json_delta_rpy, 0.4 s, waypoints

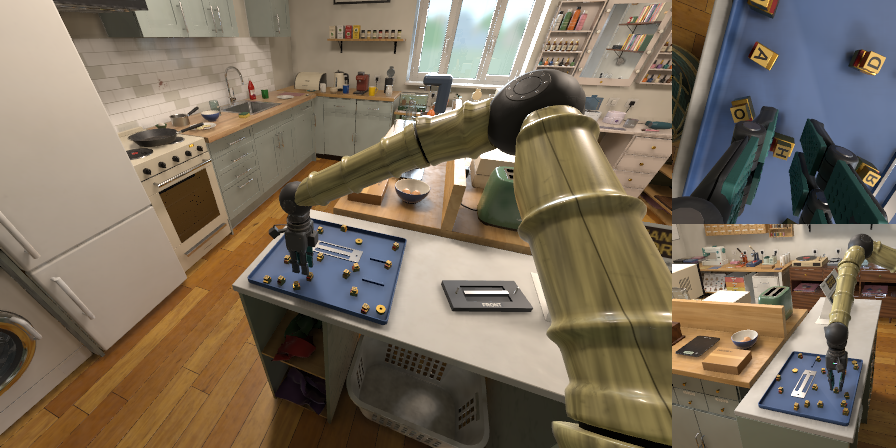R 706 97 944, 0 1 -100, 96 -29 0, 23. Base. Camera 138 -1 1507, 81 0 -59, -1 -100 0

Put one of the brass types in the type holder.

{"arm": {"position": {"x": 5.4, "y": -0.8, "z": -26.1}, "rotation": {"roll": 0.6, "pitch": 0.0, "yaw": -3.4}}, "base": {"forward": 0.1, "left": 0.0, "turn_left": 0.0}}
